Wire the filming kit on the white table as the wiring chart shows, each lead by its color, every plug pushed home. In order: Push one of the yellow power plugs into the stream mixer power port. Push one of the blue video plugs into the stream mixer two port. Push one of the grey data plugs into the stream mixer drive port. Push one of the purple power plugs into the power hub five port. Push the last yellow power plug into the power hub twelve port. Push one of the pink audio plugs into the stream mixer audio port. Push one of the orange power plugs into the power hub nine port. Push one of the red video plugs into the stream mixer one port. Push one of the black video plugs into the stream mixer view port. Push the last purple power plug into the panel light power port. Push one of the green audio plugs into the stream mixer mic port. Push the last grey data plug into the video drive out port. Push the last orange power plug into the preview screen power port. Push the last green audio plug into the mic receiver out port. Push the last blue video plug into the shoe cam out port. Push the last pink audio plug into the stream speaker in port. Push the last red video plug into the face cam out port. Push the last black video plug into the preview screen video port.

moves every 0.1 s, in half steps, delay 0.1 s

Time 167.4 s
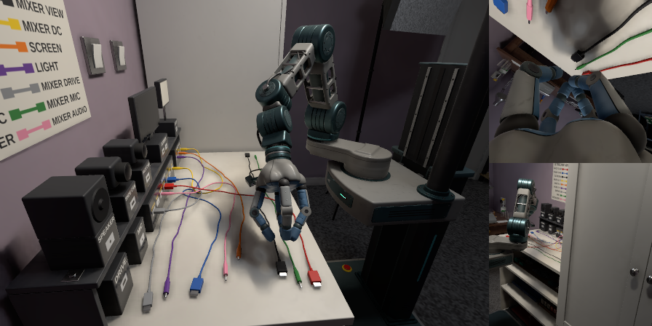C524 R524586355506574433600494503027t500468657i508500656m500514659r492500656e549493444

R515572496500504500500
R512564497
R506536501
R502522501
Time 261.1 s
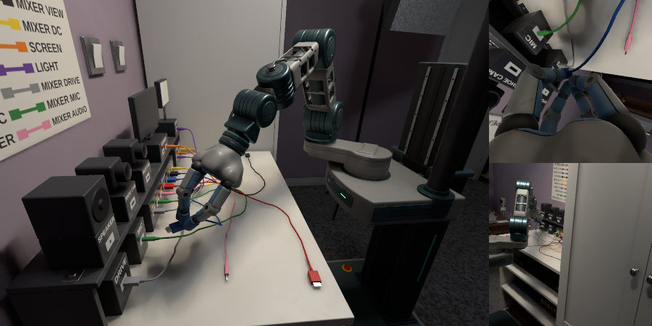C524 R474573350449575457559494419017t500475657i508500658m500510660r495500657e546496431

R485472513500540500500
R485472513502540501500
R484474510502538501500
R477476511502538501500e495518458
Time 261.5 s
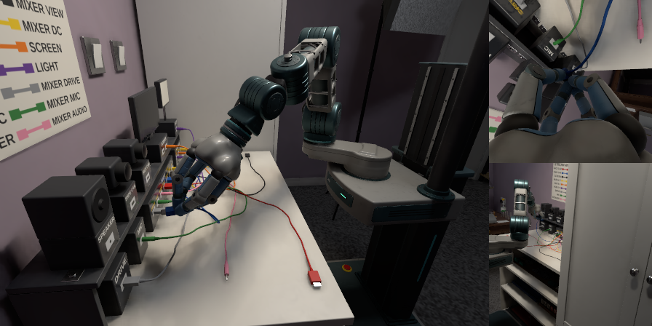C524 R470567353439575473534493406017t500475657i508500658m500510660r495500657e548495426

R467480509502536501500e490520456
R452494504502526501500
R439506498502514501500
R449508496t500535477i452500452m500449450r545500455
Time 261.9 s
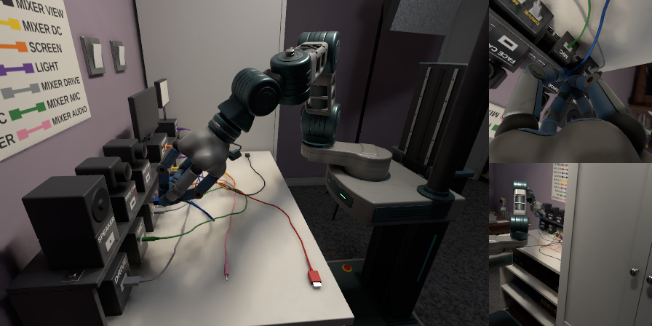C524 R462564355435575488512494401017t500475657i507500658m500510660r495500657e546499418

R470502497t500530482i457500462m500454460r540500464
R486500498t500532480i455500458m500452455r542500460
R487500499t500528484i460500466m500456464r537500468
R488500501t500522489i467500475m500463473r530500477
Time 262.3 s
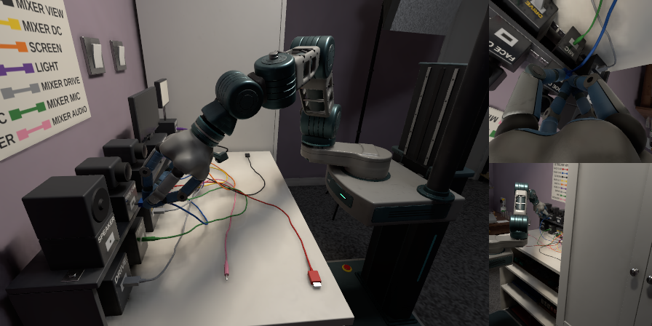C524 R456565354435575488511494401017t500475657i508500658m500511660r495500657e542501414

R488500501t500519491i472500480m500468478r525500482
R488498501t500520490i469500478m500465476r528500480
R487500500t500524487i464500472m500461470r533500474
R488500501t500527484i460500466m500456464r537500468
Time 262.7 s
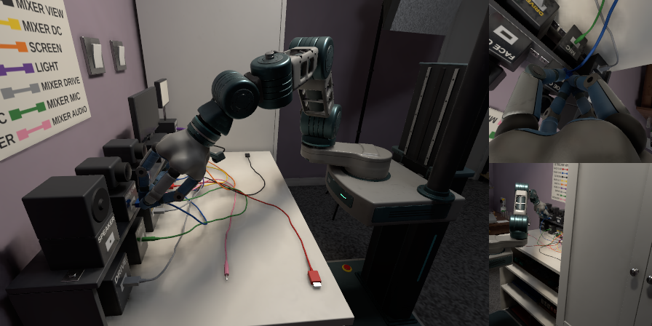C524 R454565354435575488511495401017t500475657i508500659m500511660r494500657e541502414

Rt500531482i456500461m500453458r541500463
R490500502t500534479i453500455m500450452r544500457
Rt500536476i451500448m500447446r547500451
Rr546500451
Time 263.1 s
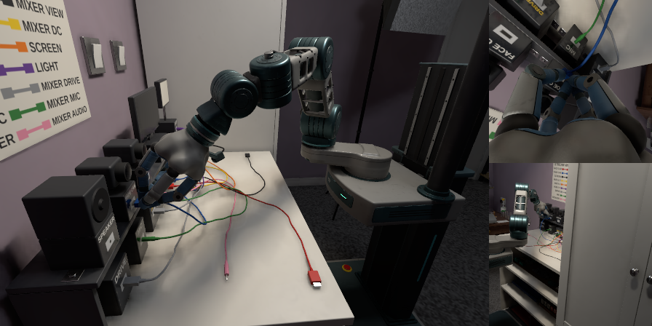C524 R454565354435575488511495401017t500475657i508500658m500511660r495500657e540502413

R489500504
R485500504
R483500503
R480500504
R479502503i451500449
R477502502
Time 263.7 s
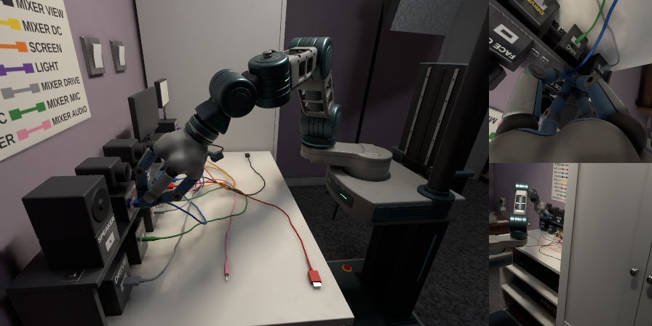C524 R453565354436576489511495401017t500475657i508500658m500511660r495500657e540502413

R480500504
hold
R487500505
R495502502
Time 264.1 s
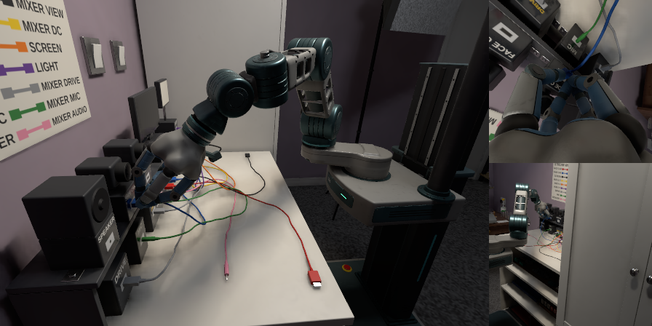C524 R453565354436576489511495401017t500475657i507500658m500511660r495500657e539502413

R499502502
R499502502
hold
hold
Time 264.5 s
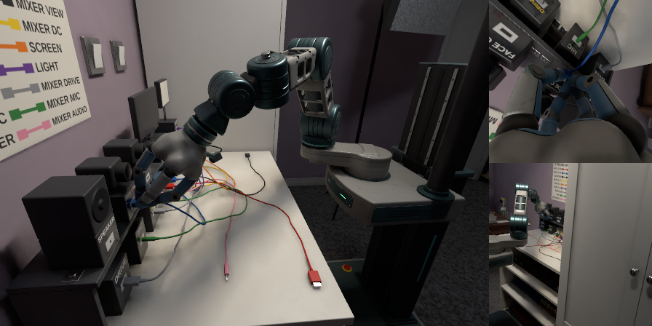C524 R453565354435575488511494401017t500475657i507500658m500511660r495500657e540502413

Rt500499498i485500489m500483489r511500491
Rt500484499i507500500m500499498r499500498
Rt500481499i503500499
Rt500484501i497500497
Rt500501501i493500496
